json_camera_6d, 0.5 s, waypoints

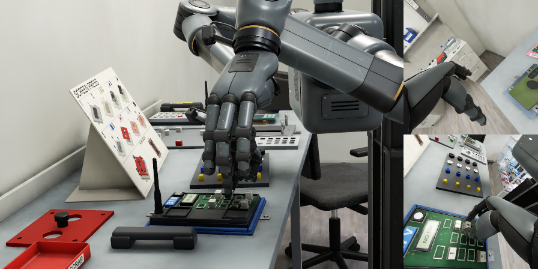R 65 117 1316, -17 96 20, 52 -8 85, 4, tips 16 33 124, 25 63 125, 6 44 70, -13 41 62. L 45 25 810, 8 98 21, 41 -22 88, 96, tips 17 13 122, 29 -106 123, 6 -107 125, -18 -107 121. Base. Camera 460, -6 -97 -23
{"right": {"position": [0.065, 0.117, 1.316], "rotation": [-0.839, -0.250, 0.483, 0.516, -0.084, 0.853], "gripper": 0.004, "thumb": [0.016, 0.033, 0.124], "index": [0.025, 0.063, 0.125], "middle": [0.006, 0.044, 0.070], "ring": [-0.013, 0.041, 0.062]}, "left": {"position": [0.045, 0.025, 0.810], "rotation": [-0.907, -0.015, 0.420, 0.413, -0.219, 0.884], "gripper": 0.096, "thumb": [0.017, 0.013, 0.122], "index": [0.029, -0.106, 0.123], "middle": [0.006, -0.107, 0.125], "ring": [-0.018, -0.107, 0.121]}, "base": [0.000, 0.000, 0.000]}

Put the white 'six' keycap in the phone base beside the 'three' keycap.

{"right": {"position": [0.066, 0.118, 1.317], "rotation": [-0.839, -0.250, 0.483, 0.516, -0.084, 0.853], "gripper": 0.000, "thumb": [0.016, 0.034, 0.124], "index": [0.025, 0.061, 0.125], "middle": [0.006, 0.044, 0.069], "ring": [-0.013, 0.041, 0.062]}, "left": {"position": [0.045, 0.025, 0.811], "rotation": [-0.907, -0.015, 0.420, 0.413, -0.219, 0.884], "gripper": 0.096, "thumb": [0.017, 0.013, 0.122], "index": [0.029, -0.106, 0.123], "middle": [0.006, -0.107, 0.125], "ring": [-0.018, -0.107, 0.121]}, "base": [0.000, 0.000, 0.000]}
